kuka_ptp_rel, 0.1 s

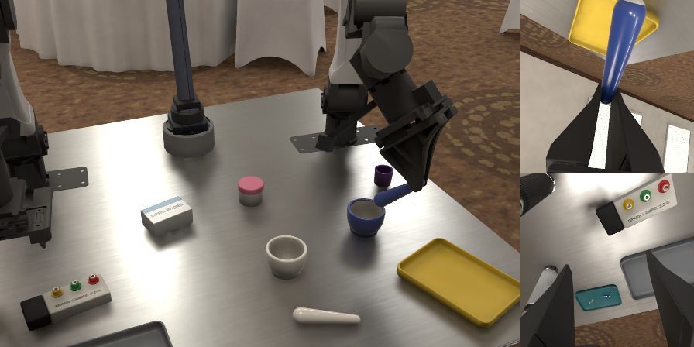R joints 0 22 77 78 89 1, 399 -296 127, 5 2 -100, 2 100 2, 75. L joints 19 -2 111 39 123 48, 422 246 131, 59 38 -71, -60 80 -8, 12. Camera 1019 -176 581, -81 26 -53, 30 95 1

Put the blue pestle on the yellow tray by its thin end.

L: PTP_REL {A1 -4.00, A2 4.52, A3 -6.59, A4 3.88, A5 -4.27, A6 -0.04}
L: GRIP(2.0)
